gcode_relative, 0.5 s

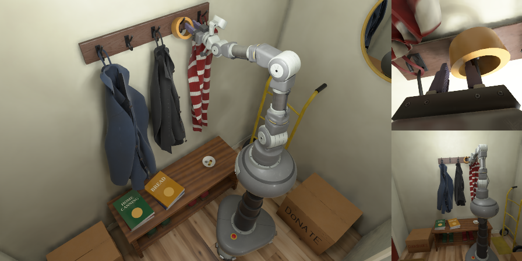R 490 -399 1185, 74 -67 11, 67 74 1, 36. Camera 305 847 1839, 7 -65 -76, -99 -14 2

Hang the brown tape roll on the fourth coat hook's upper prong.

G91 G1 X-26.6 Y23.8 Z-3.3
